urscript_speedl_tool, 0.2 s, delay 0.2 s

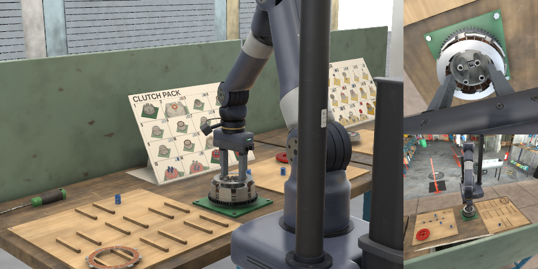R 78 473 1516, 0 100 0, -70 0 71, 55. Base. Camera 1422, 0 23 97, 100 2 0

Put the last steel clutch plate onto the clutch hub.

speedl(in_tool([0.001, -0.002, 0.025, 0.00, 0.00, 0.00]), a=5)
rq_move(120)
set_base([0.000, 0.000, 0.00])
